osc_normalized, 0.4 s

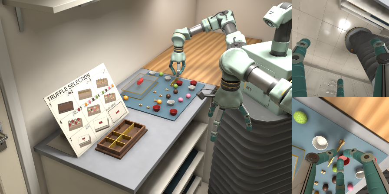R 110 -670 918, 0 0 -100, -60 80 0, 18, tips 0 -17 147, 14 8 146, -15 8 147. L 409 192 1158, 0 0 -100, 0 -100 0, 142, tips 0 82 147, 71 -41 147, -71 -41 147. Base. Camera 1008 903 1786, -35 -79 -50, -92 40 0

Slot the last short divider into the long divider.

[-0.002, -0.012, -0.142, 0.000, 0.000, 0.000, 0.75, 0.000, 0.000, 0.000, 0.000, 0.000, 0.000, 0.000, 0.000, 0.000, 0.000, 0.000, 0.000, 0.000, 0.000, 0.000, -1.00, 0.000, 0.000, 0.000, 0.000, 0.000, 0.000, 0.000, 0.000, 0.000, 0.000, 0.000, 0.000]
